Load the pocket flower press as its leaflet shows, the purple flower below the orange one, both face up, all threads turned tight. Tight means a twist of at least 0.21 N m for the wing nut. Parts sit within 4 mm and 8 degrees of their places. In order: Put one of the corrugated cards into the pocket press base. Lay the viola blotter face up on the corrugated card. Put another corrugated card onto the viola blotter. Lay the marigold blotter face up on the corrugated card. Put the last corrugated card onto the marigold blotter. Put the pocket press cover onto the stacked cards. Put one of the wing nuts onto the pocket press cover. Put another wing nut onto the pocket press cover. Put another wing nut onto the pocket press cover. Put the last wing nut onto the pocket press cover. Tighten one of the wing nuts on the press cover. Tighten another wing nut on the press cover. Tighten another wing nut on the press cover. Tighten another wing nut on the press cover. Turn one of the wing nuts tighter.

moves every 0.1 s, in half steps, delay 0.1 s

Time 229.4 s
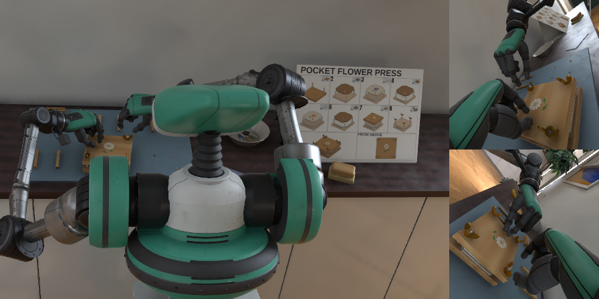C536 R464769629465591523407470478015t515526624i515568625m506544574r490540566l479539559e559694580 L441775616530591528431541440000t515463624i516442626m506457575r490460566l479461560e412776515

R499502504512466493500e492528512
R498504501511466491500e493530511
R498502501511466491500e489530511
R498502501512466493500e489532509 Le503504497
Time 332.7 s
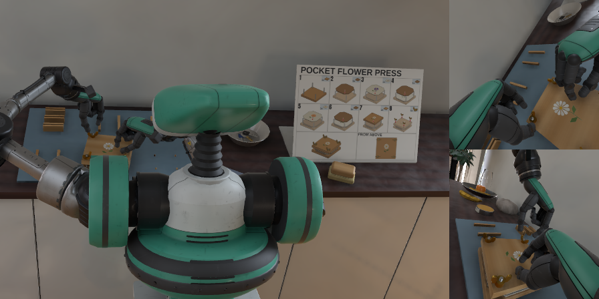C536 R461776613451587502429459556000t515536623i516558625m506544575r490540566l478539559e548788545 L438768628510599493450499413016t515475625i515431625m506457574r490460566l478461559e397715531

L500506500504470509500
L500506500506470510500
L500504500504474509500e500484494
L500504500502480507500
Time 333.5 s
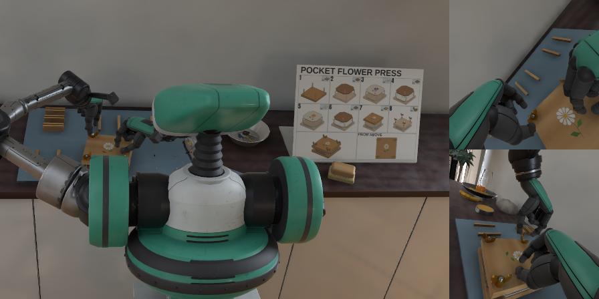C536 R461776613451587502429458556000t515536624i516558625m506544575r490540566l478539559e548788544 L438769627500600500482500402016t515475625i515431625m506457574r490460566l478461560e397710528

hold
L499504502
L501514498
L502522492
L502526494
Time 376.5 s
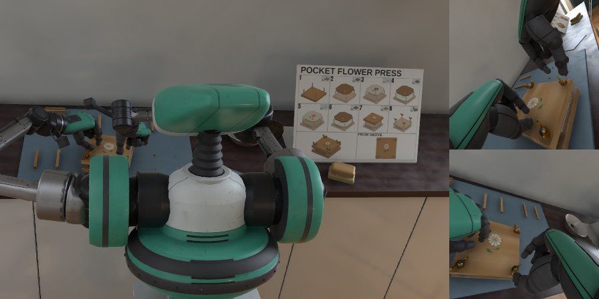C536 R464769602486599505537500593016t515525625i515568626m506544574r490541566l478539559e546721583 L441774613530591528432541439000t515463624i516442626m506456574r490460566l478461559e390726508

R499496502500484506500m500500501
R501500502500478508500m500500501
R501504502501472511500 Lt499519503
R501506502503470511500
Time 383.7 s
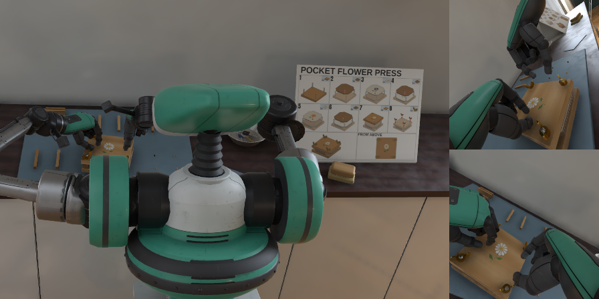C536 R464768612480598503487494599015t515525624i516568625m507543574r490540566l478539559e562721587 L441774613530591528432541439000t515463624i516442626m506456574r490460566l478461559e390726508

R498502524502462494500
R498502524502462494500
R498504522502464494500
R498504522502464494500
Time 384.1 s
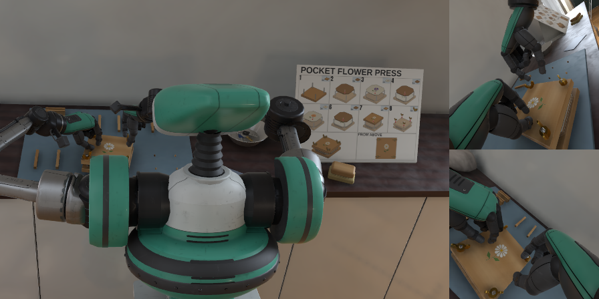C536 R464768616485599500460494591015t515525624i516568625m507543574r490540566l478539559e567721588 L441774613530591528432541439000t515463624i516442626m506456574r490460566l478461559e390726508

R498502524502464494500e508498500
R498502524502464494500
R498502522504462495500
R498504522502462492500
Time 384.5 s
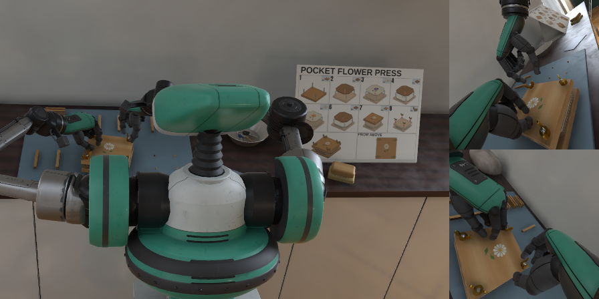C536 R464768621491600499433495574015t515525624i516568625m507543574r490540566l478539559e569722588 L441774613530591528432541439000t515463624i516442626m506456574r490460566l478461559e390726508

R498502522502464492500
R496502522502464494500
R496502522502464494500
R497502520504466495500
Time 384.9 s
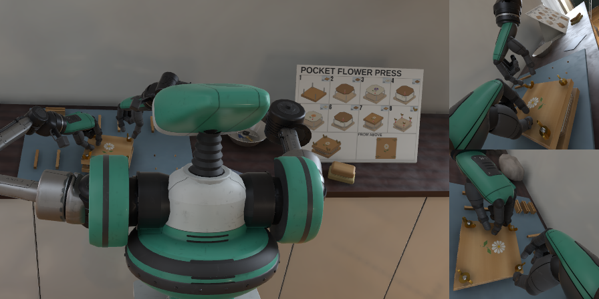C536 R464768625496600498418498557015t515525624i516568625m507543574r490540566l478539559e568723588 L441774613530591528432541439000t515463624i516442626m506456574r490460566l478461559e390726508

R498504516503472497500
R499502512501480496500
R498502508501490498500
R497502503500496500500
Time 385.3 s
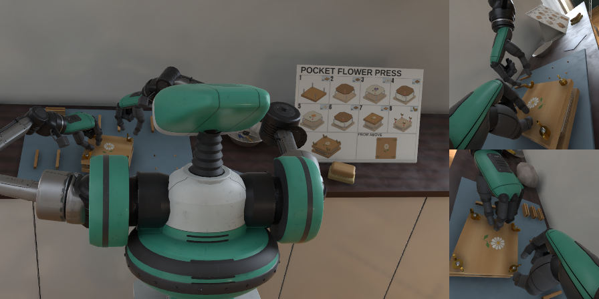C536 R464769628500600500409500540015t515525624i516568625m507543574r490540566l478539559e565725588 L441774613530591528432541439000t515463624i516442626m506456574r490460566l478461559e390726508

hold
hold
R499508502500494500500t500502500i500499500
R501514502500488500500t500504500i500497500
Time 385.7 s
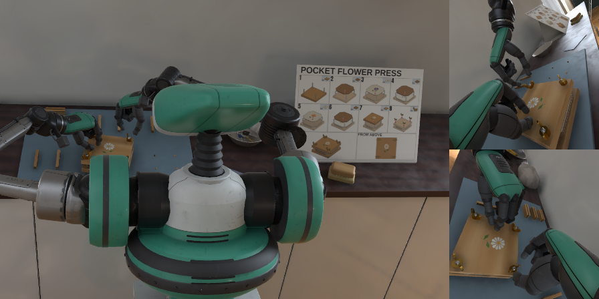C536 R464769628499600500408500539015t515526624i516568625m507543574r490540566l478539559e565726588 L441774613530591528432541439000t515463624i516442626m506456574r490460566l478461559e390726508

R501520504500482500500i500497500e496508501
R499522502500482500500t500499500i500501500
R499524502500488500500t500506499i500494499m500500499r500500499l501501499
R499524502t500501500i500499500m499500500l501500500
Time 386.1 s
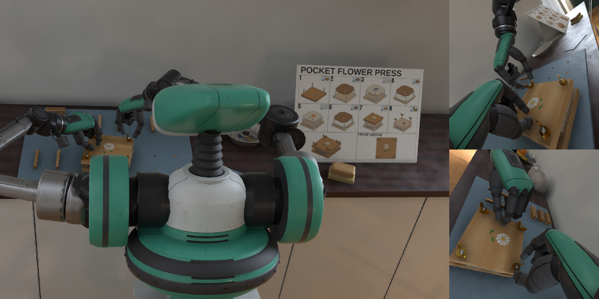C536 R465773628500600500404500528012t515528624i516566625m507543574r490540566l478539559e564728588 L441774613530591528432541439000t515463624i516442626m506456574r490460566l478461559e390726508

R498516501498512499500t500503501i500497501 Lt499519504
R498508501498528499500t500502501i500498501l500500501
R499502502501534498500t500503500i500495500 Lt499518503
R499502502501536498500t500504499i500495499
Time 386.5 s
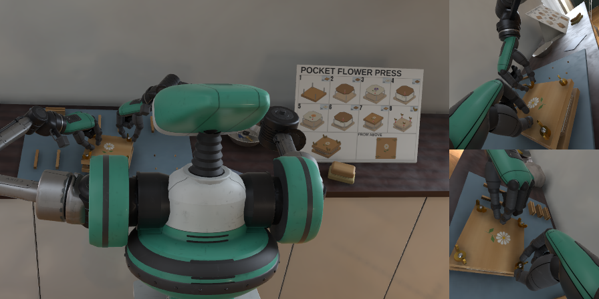C536 R465775628500600499409500542005t515532625i516561626m506543574r490540566l479539560e565728588 L441774613530591528432541439000t515463625i516442626m506456574r490460566l478461559e390726508

R498502501500536500500t501511497i502488496m501500498r500500498l500500498 L500520500t498519502
R498502501500536500500t502513496i502487495m501500497r500500497
R498502501501536498500m500500497l501500497e492478500
R498502501501536498500t504512496m500500497r500500497 Lt498519503
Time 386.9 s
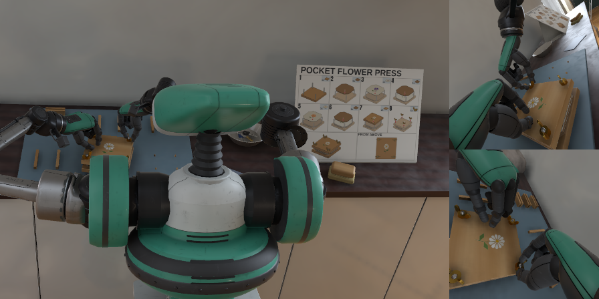C536 R464775628500600500424500565002t511534624i516558625m506544572r491540563l479539557e565724588 L441774613530591528432541439000t515463624i516442626m506456574r490460566l478461559e390726508

R499502502500536500500t505506498i500495498m500500497r500500497l501500497 Lt498519503
R499502504500536500500t507506499i500495499m500500497
R501502504501536498500t506506499r499501499l500501499
R499500504501536498500i500494498
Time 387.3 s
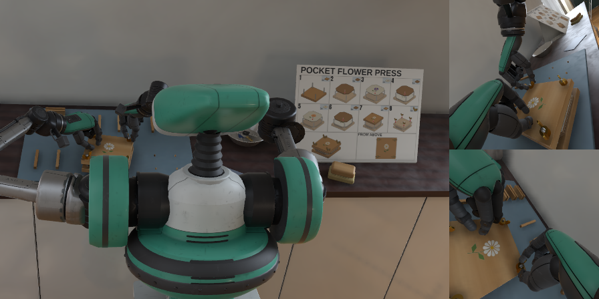C536 R464775628499600500440500580002t508534623i517558625m506544568r491540560l479539555e563723588 L441774613530591528432541439000t515463624i516442626m506456574r490460566l478461559e390726508

R501502504501538498500t508509499i500493498 Lt498520503
R501502504499536498500t510510498i500492497
R503502503499522498500t511511498i500491497m500500499r500501499l500500499e483490495
R503502503501510498500t513512498i501490496m500501498r500501498
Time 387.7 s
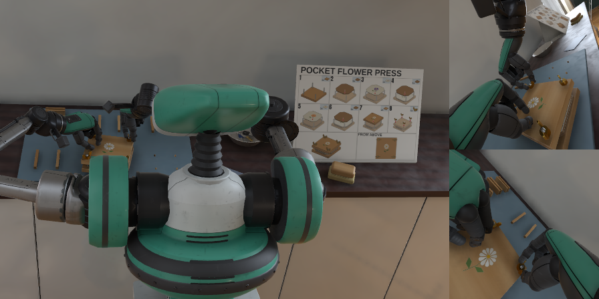C536 R464775627499600499462500592001t502535622i517557625m506544568r490541560l479540555e557721587 L441774613530591528432541439000t515463624i516442626m506456574r490460566l478461559e390726508

Rt514512498i501489496m500500497r500501498l500501498
Rt513511498i500490496m500500497r500501498l500501498 Lt497520503
R503502505498500499500t513510499i500491497m500501498r500501498l500501498
R505502505498488499500t513508499i500492497m500501498r500501498
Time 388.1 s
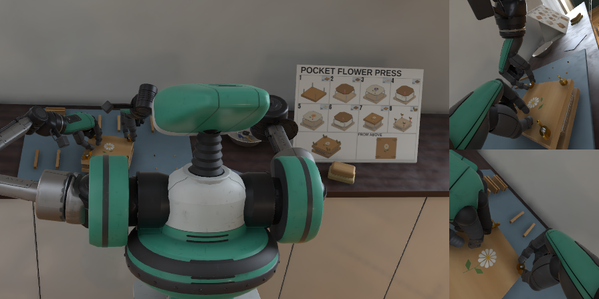C536 R464775628499600500462500592000t503536622i518557625m506544564r490542558l478541552e557721586 L441774613530591528432541439000t515463624i516442626m506456574r490460566l478461559e390726508

R505502505500474500500
R505502504500466500500t512506499i499493497
R503502503498466499500i499494498 Lt497521503
R503502505500466500500t509503500i499497499m500500502r500499502l500500501
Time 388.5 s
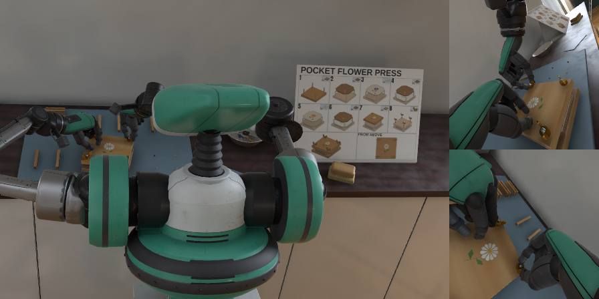C536 R464775628499600500445500583000t507536623i517558625m506545563r490543556l478541552e561722587 L441774613530591528432541439000t515463624i516442626m506456574r490460566l478461559e390726508

R503500505500464500500t508499501i499501500m500499507r500497504l501499504
R503500505500464500500t507491501i498509500m500499506r500498506l501498507e516504502
R501498504500468500500t506496501i498504500m500499508 Lt497521502
R501488504500480500500t506491501i498510500l500499504
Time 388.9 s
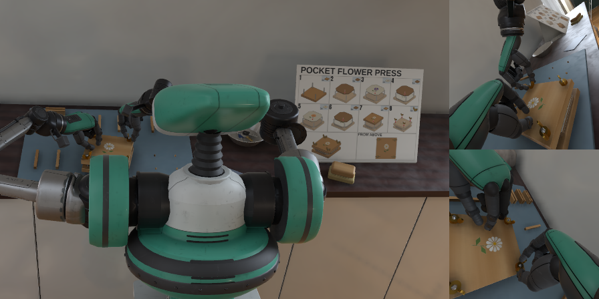C536 R465775628500600500425500566007t512531624i516562625m506544569r490540562l479540557e564723588 L441774613530591528432541439000t515463624i516442626m506456574r490460566l478461559e390726508

R499480504t504492500i498509500r500500502
R499472504t504492500i499508500r500500502
R498474499t500498500i500502500r500500502
R498484499498498499500t498501500i500499500r500500502
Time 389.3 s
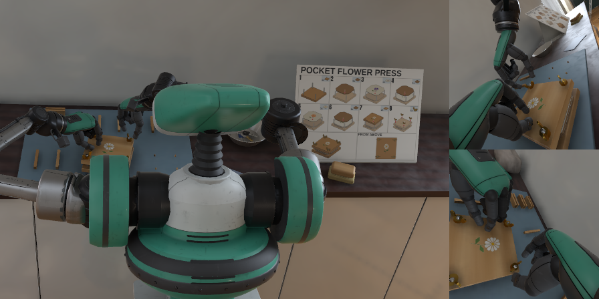C536 R465770628500600500422500562020t517522624i514571625m507543574r490540565l478539560e565722588 L441774613530591528432541439000t515464623i516442626m506456574r490460566l478461559e390726508

R498494501t498502500i500497500 L498520499
Lt498519504
hold
Rt500502500i500498500
R500498500502494501500t500504499i501496499
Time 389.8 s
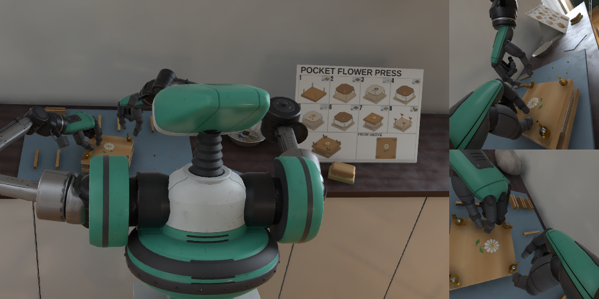C536 R465769628500600499421501561017t515524624i515569625m507543574r490540566l479539560e565722588 L441774613530591528432541439000t515463624i516442626m506456574r490460566l478461559e390726508

R501494498501486502500t500501500i500499500
R500496494501478502500t500503500i500497500
R499500489504470501500t500507499i501493499m500500498r500500497l500500498
R499502487504466501500t500499500i500501500m500500501r499500500l501500500
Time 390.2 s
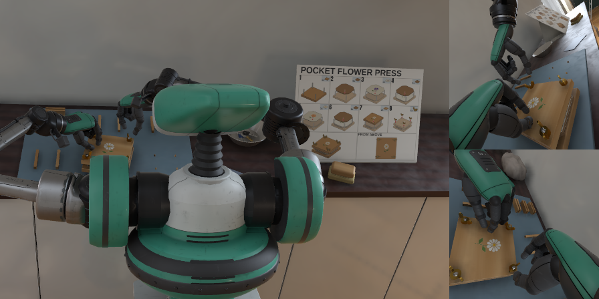C536 R465768626499600501414498551012t515528624i515566625m507543574r490540566l479539560e567723588 L441774613530591528432541439000t515463624i516442626m506456574r490460566l478461559e390726508

R499502487503464503500r500500501e512510501 Lt498520502
R498502485503462503500l500500501e510510501
R498502485503462503500
R499502487503464503500
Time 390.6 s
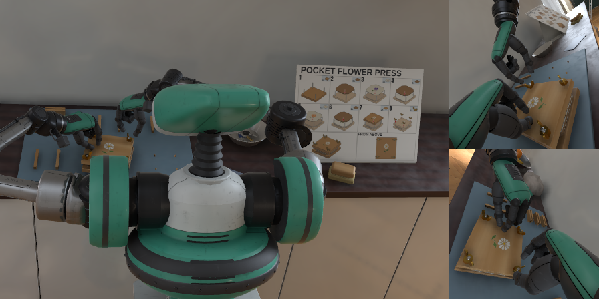C536 R465768624497600504404496529014t515526624i515567625m507543575r490540566l479539560e569725588 L441774613530591528432541439000t515463624i516442626m506456574r490460566l478461559e390726508

R499502487503464503500
R499504487503464503500
R498504485505464504500
R500504485506464502500
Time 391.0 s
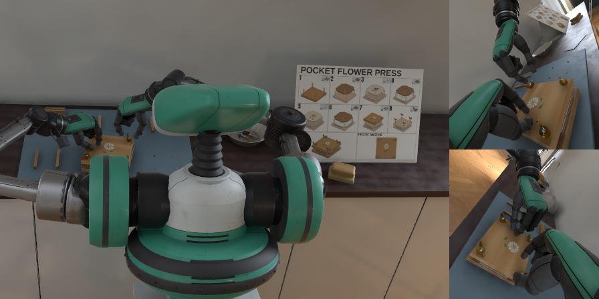C536 R465768620494600506400493502015t515526624i515568625m507543575r490540566l478539560e569729588 L441774613530591528432541439000t515464623i516442626m506456574r490460566l478461559e390726508

R499502487504462501500
R499502487503462503500e486506498
R498502485503464503500
R497502487504464501500 Lt498519504
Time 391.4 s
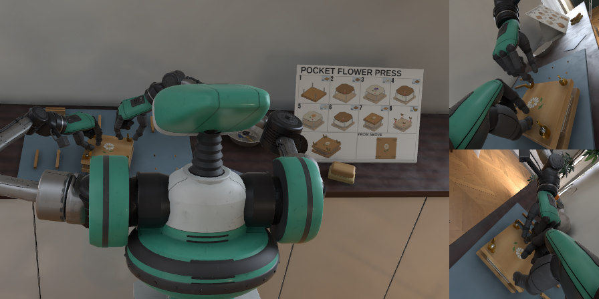C536 R465768617490599508404492474015t515526624i515568625m507543575r490540566l478539560e567732588 L441774613530591528432541439000t515464623i516442626m506456574r490460566l478461559e390726508

R499504487504464501500
R499502487503464503500
R499502487503464503500
R499502487504462501500
